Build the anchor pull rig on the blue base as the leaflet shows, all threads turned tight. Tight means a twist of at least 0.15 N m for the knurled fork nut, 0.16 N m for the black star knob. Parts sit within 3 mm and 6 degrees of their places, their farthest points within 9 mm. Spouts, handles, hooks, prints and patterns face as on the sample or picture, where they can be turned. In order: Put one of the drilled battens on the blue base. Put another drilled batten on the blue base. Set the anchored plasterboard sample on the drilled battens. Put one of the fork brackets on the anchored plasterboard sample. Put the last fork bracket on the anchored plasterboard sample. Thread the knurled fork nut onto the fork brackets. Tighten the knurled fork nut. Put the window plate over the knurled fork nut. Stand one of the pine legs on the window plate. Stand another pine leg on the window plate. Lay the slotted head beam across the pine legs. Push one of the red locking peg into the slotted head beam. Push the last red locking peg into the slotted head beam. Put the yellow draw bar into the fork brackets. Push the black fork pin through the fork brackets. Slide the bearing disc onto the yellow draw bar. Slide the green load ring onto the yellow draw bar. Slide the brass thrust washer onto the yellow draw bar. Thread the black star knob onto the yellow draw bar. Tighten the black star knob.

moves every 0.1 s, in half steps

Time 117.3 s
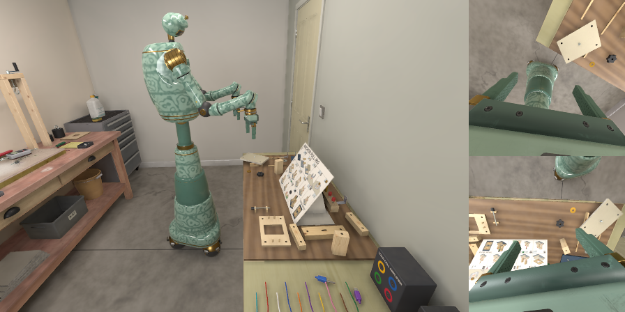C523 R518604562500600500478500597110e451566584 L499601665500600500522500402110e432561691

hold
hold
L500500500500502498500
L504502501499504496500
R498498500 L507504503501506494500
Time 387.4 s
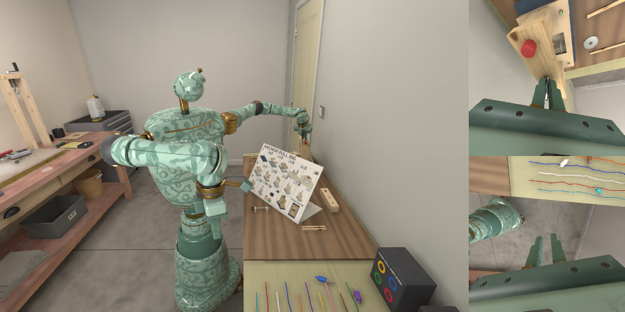C523 R481602363500600499528500404017e415551393 L617633615529590534424500565009e530572605

hold
L502504501
L502504501499500497500
hold
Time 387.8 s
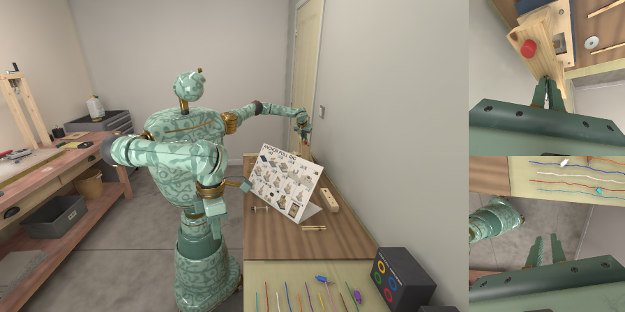C523 R481602363500600499528500404017e415551393 L617633615529590534424501565009e530572606

L502504501499500502500
hold
hold
hold
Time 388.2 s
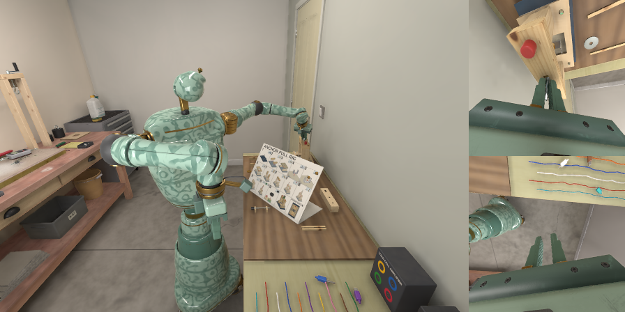C523 R481602363500600499528500404017e415551393 L617633615529590533423500564009e530572605

L500500500500500500513
hold
L500498500
L497494501
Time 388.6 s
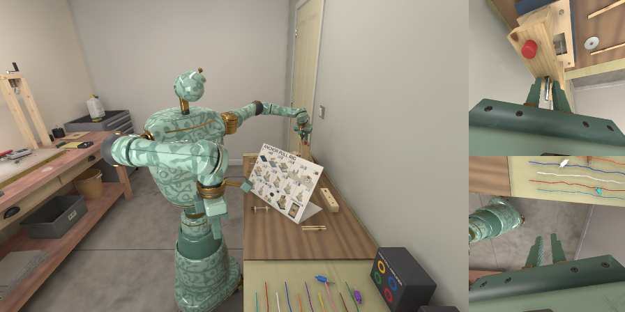C523 R482602364500600499528500404017e415551393 L617633614529590533423500564022e530572605

L497478501
L500458500e496498502
L500442500
L496436495499502502500
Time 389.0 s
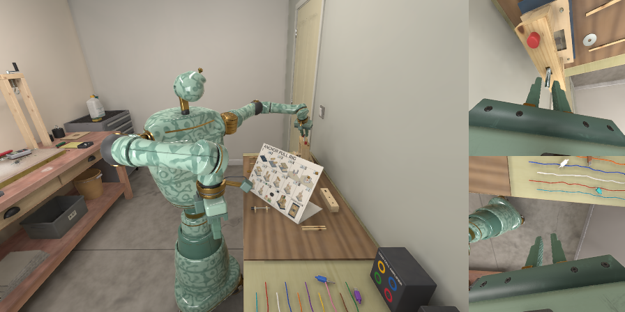C523 R482602364500600499528500404017e415551393 L617626614529590533424501564022e529571606

L482444465498518515500
L464458430496536528500
L452476406492550535500
L444490394490558539500e506486494
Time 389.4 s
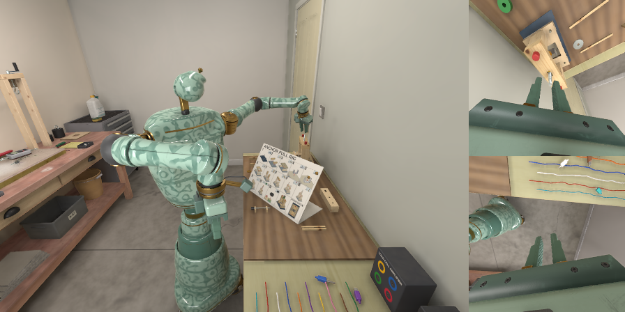C523 R481602364500600499528500404017e415551393 L612615604521594527437492578022e529565605

L441494390486562538500e510492492
L442494388481562538500e515492488
L441494387479564534500e517496487
L439494386475564532500e517500487
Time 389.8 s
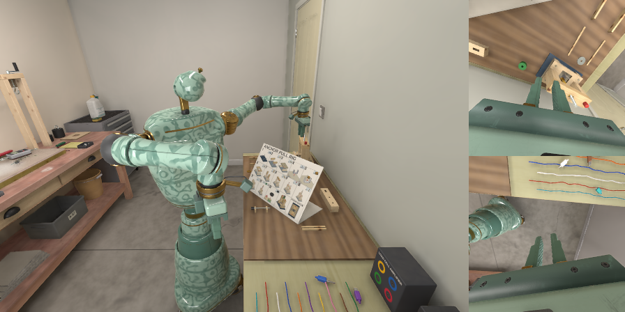C523 R482602364500600499528500404017e415550393 L597613577501600508489492599022e532564603

L438492388472564530500e521506485
L441492387470564526500
L441492387465564523500
L441492387463562522500
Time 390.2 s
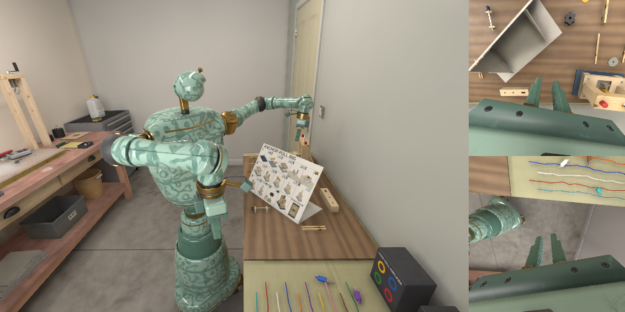C523 R481602364500600499528500404017e415550393 L586612555484599493531511594022e536565600

L441490387461560518500
L441490390458558514500
L448500402460552511500
L458514420464542508500
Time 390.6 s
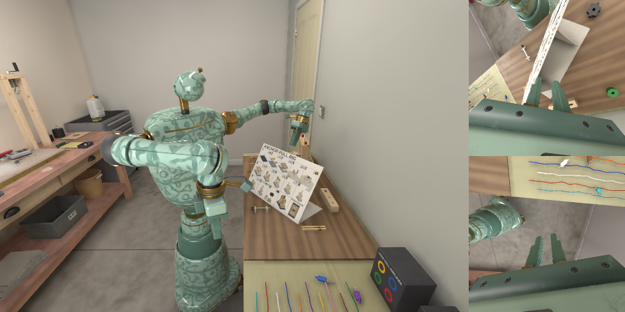C523 R481602363500600499528500404017e415550393 L572610529464590476568543560022e543570595

L475526454478524505500
L491534485
L498524499497500501500
hold
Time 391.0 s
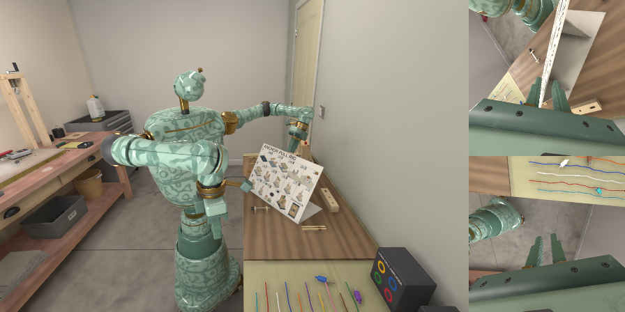C523 R482602364500600499528500404017e415550393 L569616523459587472573549548022e544571593

hold
hold
hold
L497508498
L492516495
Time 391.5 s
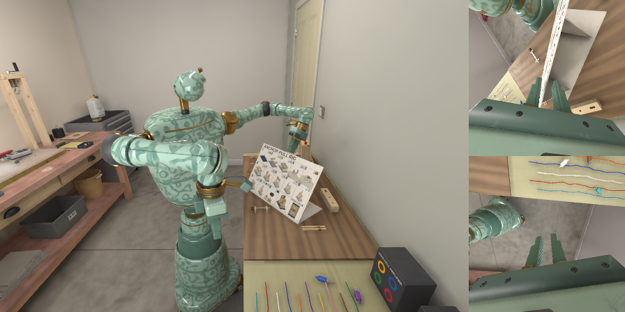C523 R482602364500600499528500404017e415550393 L569616523460587471572550548022e544571593

L488520493
L488522493
L490522494
L492518495
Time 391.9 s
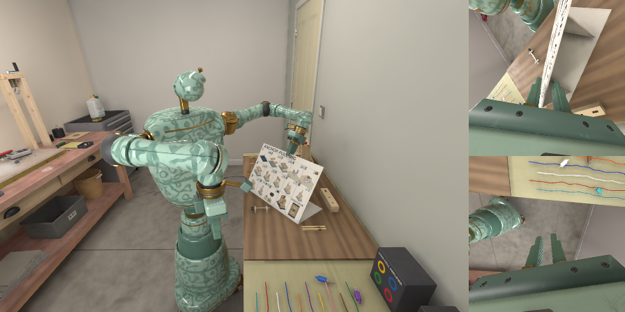C523 R481602364500600499528500404017e415550393 L567622521460587471572550548022e544572593

L492510497
hold
hold
hold
L500498500500500500478
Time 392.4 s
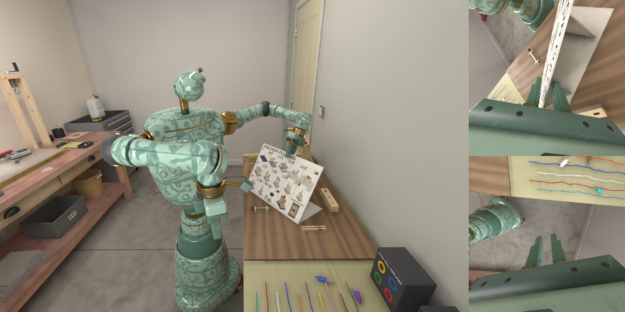C523 R481602364500600499528500404017e415550393 L566623521460587471572550548022e544571594

hold
L500500500
hold
hold
hold
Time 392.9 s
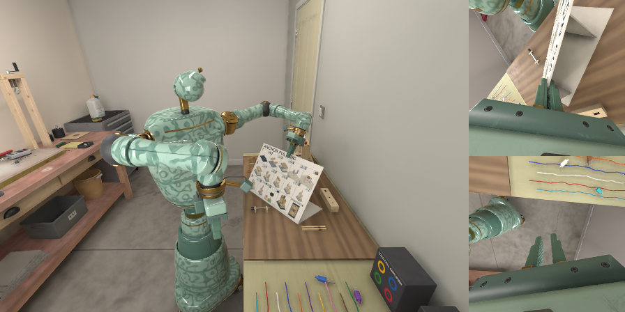C523 R481602364500600499528500404017e415550393 L566623521459587471572550548003e544572594

L503486499500502500500
L509472496500504500500
L525476487499514497500
L543490480499526497500
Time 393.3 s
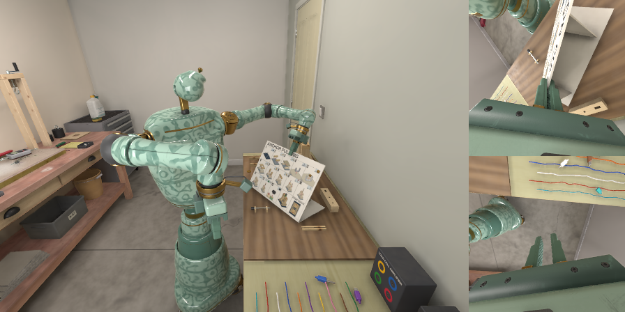C523 R481602364500600499528499404017e415550393 L569620520459588475576548544003e546573590

L555498476499532497500
L558500475498532499500
L555498476498532499500
L554498475497532501500
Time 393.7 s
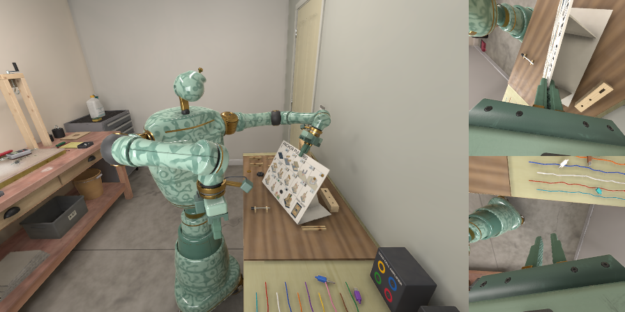C523 R482602364500600499528499404017e415550393 L583620514455588488586547522003e556582574

L555498473497532501500
L555500473499530502500e528476414
L549504479499526502500e521470421
L540508485497522501500e514476433
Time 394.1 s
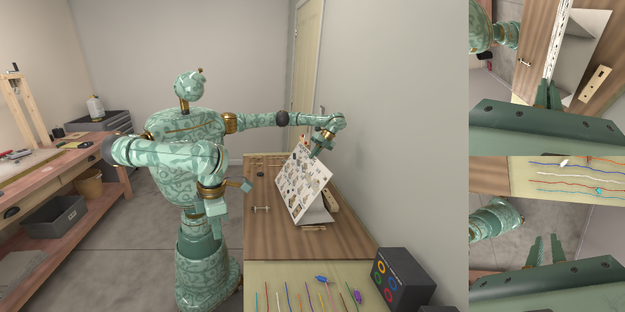C523 R482602363500600499528500404017e415551393 L594621509452587498587548502003e563578556

L523512493e507488459
L507514500500504500500e502498485
L499510502
hold
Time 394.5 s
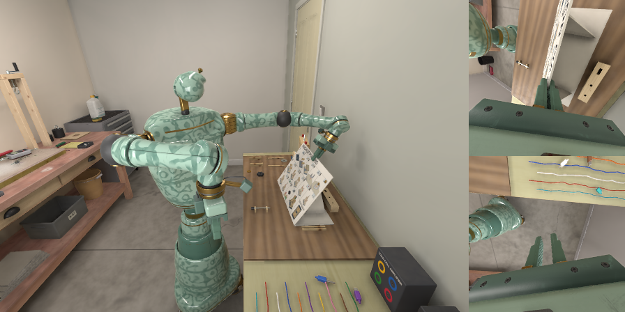C523 R481602364500600499528500404017e415551393 L595623508451587501587549500003e563577550

hold
hold
L500502500498500499521
hold
hold
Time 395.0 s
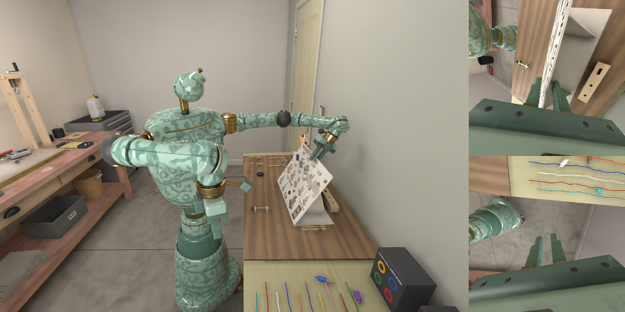C523 R481602364500600499528500404017e415551393 L595623508451587501587549500024e563577550

hold
hold
hold
L503492502
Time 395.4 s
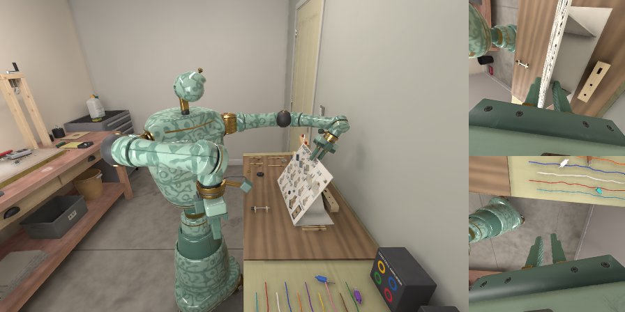C523 R481602364500600499528500404017e415551393 L595623508451587500587549499024e563577550

L511478502
L517462499
L520446498499500497500e499452471
Re500500500 L501436498500500493500e495448504
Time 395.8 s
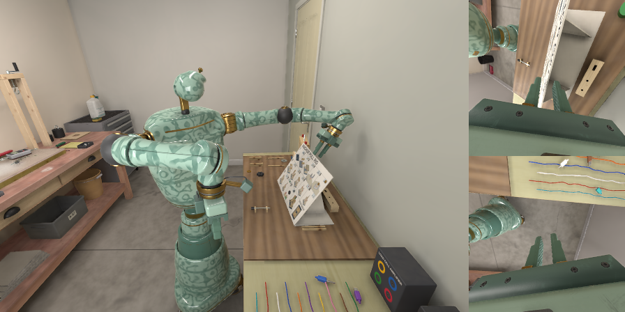C523 R482602363500600499528500404017e415550393 L599616508452588500588548499024e563571546

L464432494500500488500e489462552
L442436494501500484500
L442438494499500483500
L452452494499500487500
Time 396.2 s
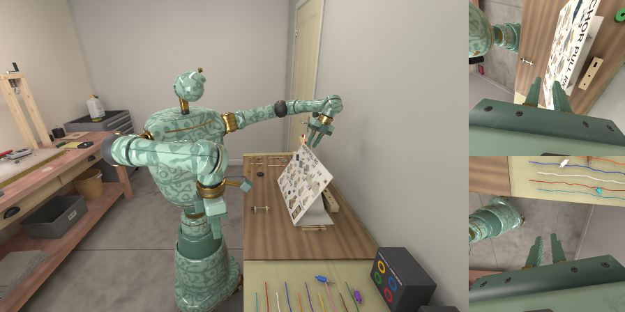C523 R481602364500600499528500404017e415551393 L588600507464593499593536499024e561565558

L467468493500500493500
L482482496500500496500
L493490500
hold
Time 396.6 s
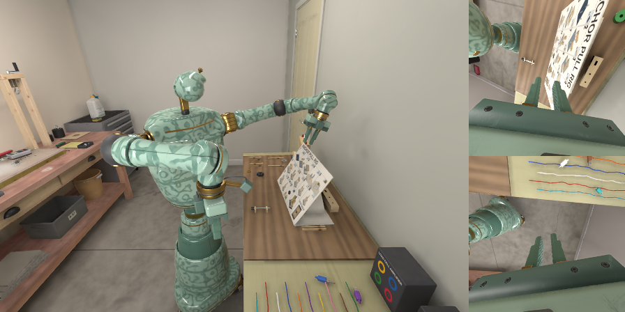C523 R482602364500600499528500404017e415551393 L585597506467594499594533499024e560564561

hold
hold
hold
B500500501
B497504508
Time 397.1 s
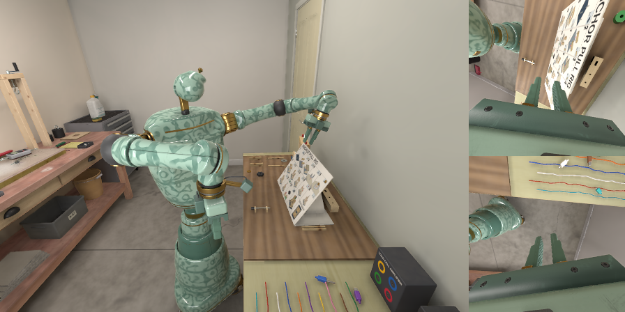C523 R482602364500600500528500404017e415551393 L585597506466594499594534499024e560564562

B490511520
B483519534
B478525545
B475528552
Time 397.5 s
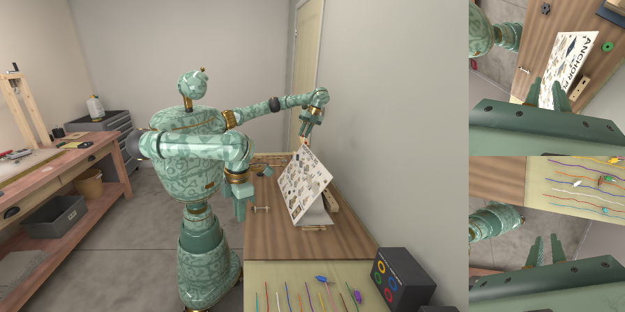C523 R497602379500600500537500407017e428551402 L586597531467594496594534508024e556564584

L499500502 B474528553
B476526550
B480523543
B485517532
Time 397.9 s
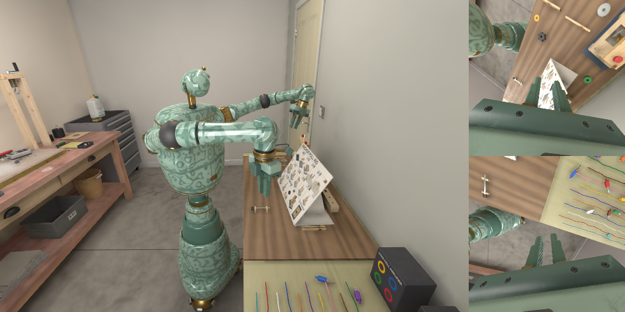C523 R518602407500600499551499414017e446551419 L583597570468594491591534522024e545564618

B491510518
hold
hold
hold
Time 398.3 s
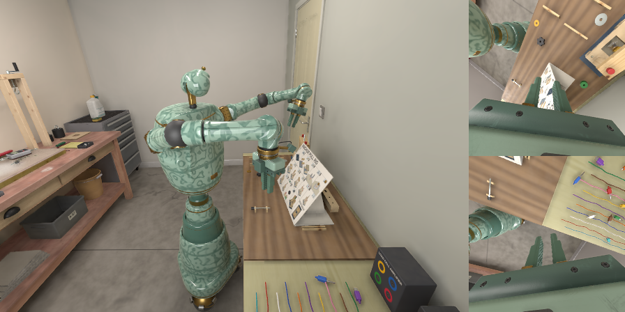C523 R522602412500600499554499416017e450551423 L581597578468594490591534525024e543564624

hold
hold
hold
hold
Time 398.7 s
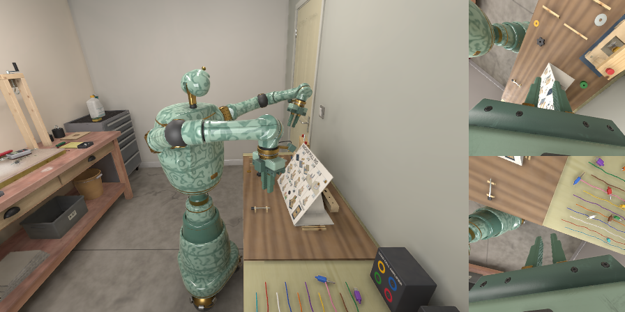C523 R522602413500600499554500416017e450551422 L582597578468594490591534525024e543564624

E499500
E484500
E455500
E423500
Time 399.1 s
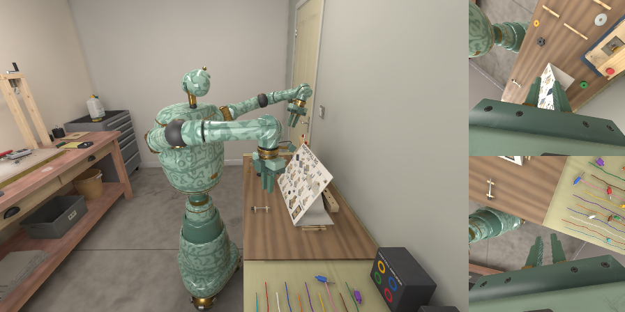C523 R522602413500600499554500416017e450551422 L582597578468594490591534525024e543564624

E402500
E402500
E422500
hold
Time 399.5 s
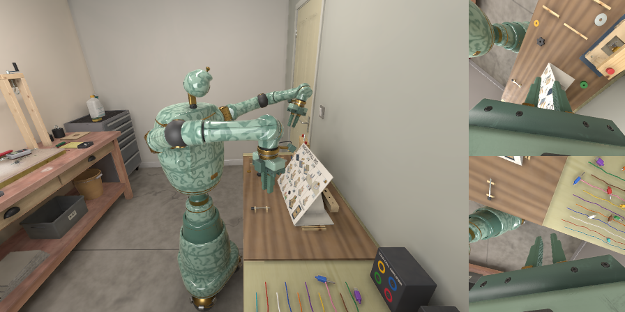C523 R522602412500600499554500416017e450551422 L582597578468594490591534525024e543564624

hold
hold
hold
hold
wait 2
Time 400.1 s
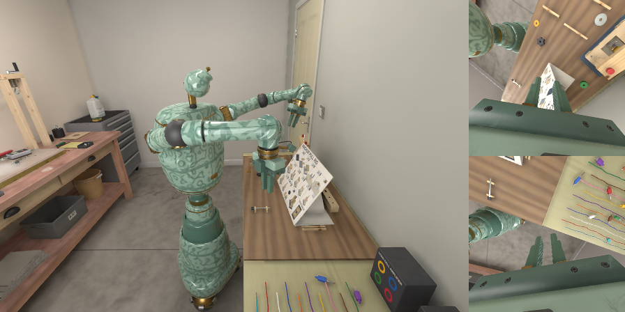C523 R522602412500600499554500416017e450551422 L582597578468594490591534525024e543564624

L488510486497508495510
L476524470495516490500
L460538452492528485500
L448550438492538479500
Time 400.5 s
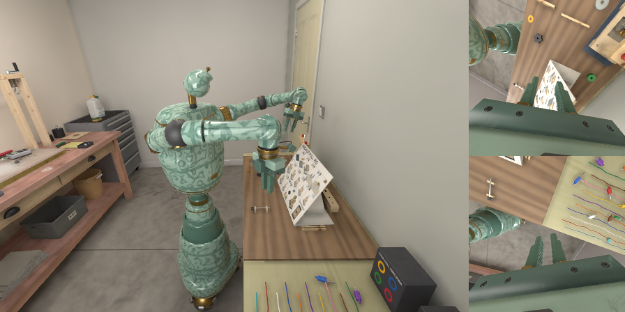C523 R522602412500600499554500416017e450551422 L575604570475597491596525509034e542568626

L443558428493542475500
L439560421493546475500
L437562418493548475500
L437564418495548475500
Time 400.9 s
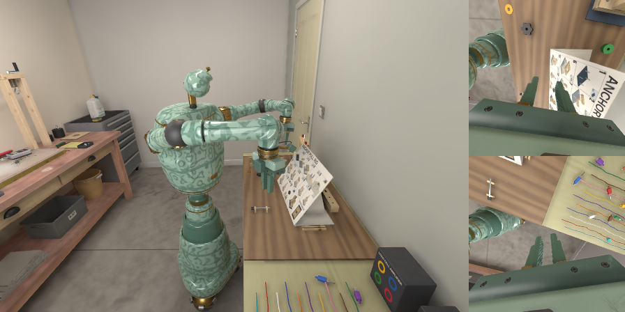C523 R522602412500600499554500416017e450551422 L562617552492599493596506474034e543573625

L437562420497548476500
L437562420499548475500
L437562418501550475500
L437562418503550476500
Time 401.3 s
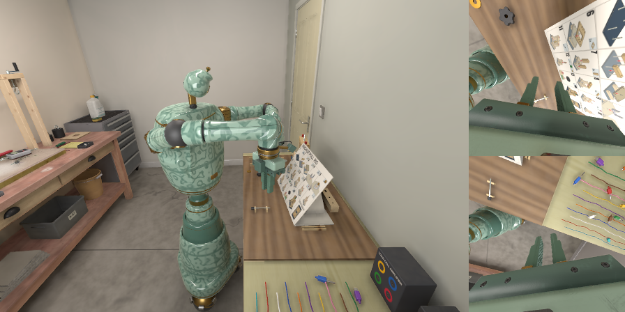C523 R522602412500600499554500416017e450551422 L548631534509599494579489440034e550578612

L437562418506548475500
L437562418508548473500
L437562418512548474500
L437560420514548475500
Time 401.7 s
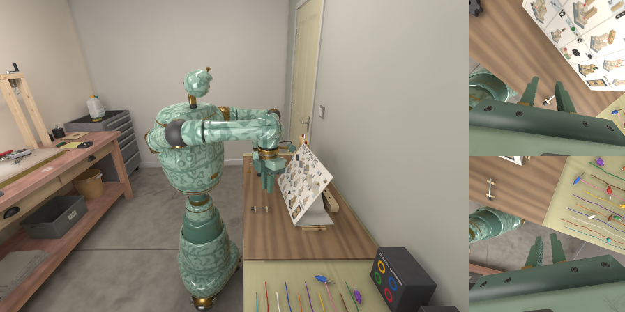C523 R522602412500600499554500416017e450551422 L536644518524597495554483418034e555582585

L437558418514546475500e481496344
L437560418516546476500e461474333
L439560419520546475500e440484335
L442558422520544477500
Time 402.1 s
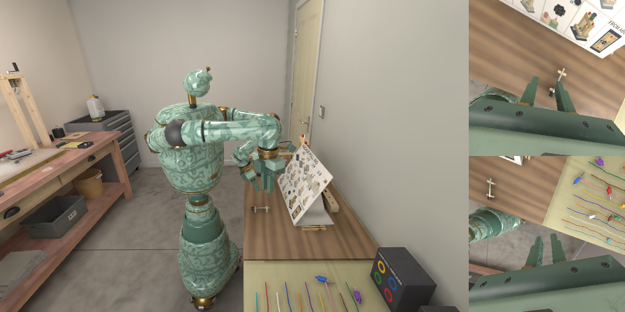C523 R522602412500600499554500416017e450551422 L520659498542591497515490402034e546580549

L448560432519538481500
L456560445515530484500
L475554467509518490500
L493542489
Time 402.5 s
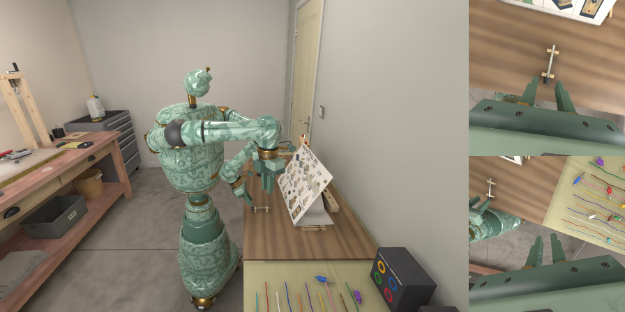C523 R522602412500600499554500416017e450551422 L512671488550586498496500400034e532586530

L502522501
L501506502
hold
hold
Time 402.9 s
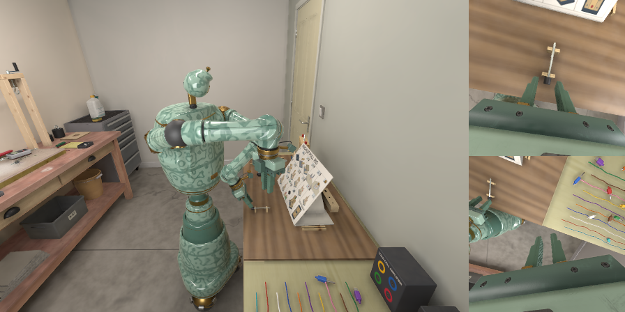C523 R522602412500600499554500416017e450551422 L513674488550586498496500400034e531588530

hold
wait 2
L504508499
L507516496
L505522497
